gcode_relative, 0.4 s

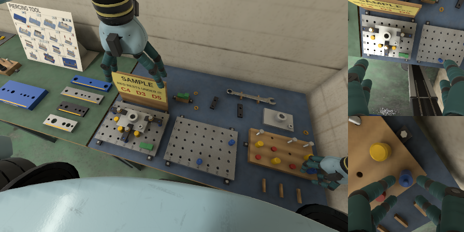R 268 -507 54, 0 0 -100, -73 -68 0, 31, tips 19 -23 131, 19 24 131, -19 23 131, -19 -23 131. L 362 141 376, 0 0 -100, 0 -100 0, 112, tips 19 66 131, 19 -66 131, -19 -66 131, -19 66 131. Base. Camera 117 8 634, 48 7 -87, 15 -99 0

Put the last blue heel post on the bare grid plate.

T1 G91 G1 X0.2 Y-0.4 Z-1.7 A0.0 B0.0 C0.0 S23.7
T1 M100 (thumb) 0.0 7.0 0.0
T1 M100 (index) 0.0 -4.7 0.1
T1 M100 (middle) 0.0 -6.3 -0.1
T1 M100 (ring) 0.0 6.0 0.6
